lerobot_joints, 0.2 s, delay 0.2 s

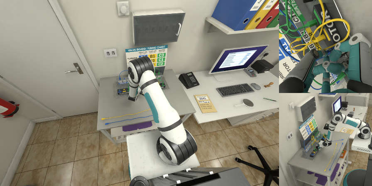R joints -17 56 110 45 -48 -118, 687 59 907, 79 -30 -53, 19 95 -25, 14, tips 0 -3 144, 26 -8 108, 16 21 108, -6 14 146, 20 7 93. Torso joints 795. Base. Camera 15 174 1732, 58 -12 -81, -20 -98 0
{"j1.pos": -17.4, "j2.pos": 56.4, "j3.pos": 110.3, "j4.pos": 44.7, "j5.pos": -48.3, "j6.pos": -118.0, "grip.pos": 9, "thumb_x.pos": 0.0, "thumb_y.pos": -3.4, "thumb_z.pos": 144.5, "index_x.pos": 25.8, "index_y.pos": -8.5, "index_z.pos": 108.2, "middle_x.pos": 16.0, "middle_y.pos": 21.4, "middle_z.pos": 107.8, "ring_x.pos": -5.7, "ring_y.pos": 13.8, "ring_z.pos": 145.9, "little_x.pos": 20.5, "little_y.pos": 6.9, "little_z.pos": 92.6, "t1.pos": 794.7, "forward.pos": 0.0, "left.pos": 0.0, "turn_left.pos": 0.0}

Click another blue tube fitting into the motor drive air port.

{"j1.pos": -18.2, "j2.pos": 57.1, "j3.pos": 109.1, "j4.pos": 48.2, "j5.pos": -48.5, "j6.pos": -119.2, "grip.pos": 8, "thumb_x.pos": 0.0, "thumb_y.pos": 12.0, "thumb_z.pos": 132.5, "index_x.pos": 26.0, "index_y.pos": -8.2, "index_z.pos": 108.5, "middle_x.pos": 16.1, "middle_y.pos": 21.5, "middle_z.pos": 107.7, "ring_x.pos": 1.1, "ring_y.pos": -4.5, "ring_z.pos": 134.5, "little_x.pos": 19.9, "little_y.pos": 6.5, "little_z.pos": 93.7, "t1.pos": 794.5, "forward.pos": 0.0, "left.pos": 0.1, "turn_left.pos": 0.0}
